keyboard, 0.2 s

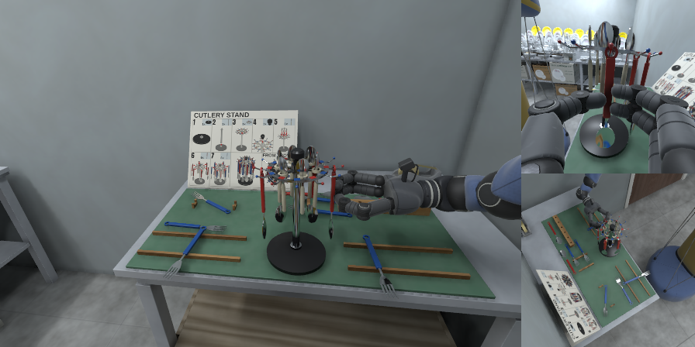R 151 320 517, -99 5 12, 12 -1 99, 6, tips 0 -14 159, 15 14 160, -15 14 160. Base. Camera 504, -2 44 90, 100 5 0

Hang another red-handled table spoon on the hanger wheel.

> s3 e1 x6 B 0 0 0.1
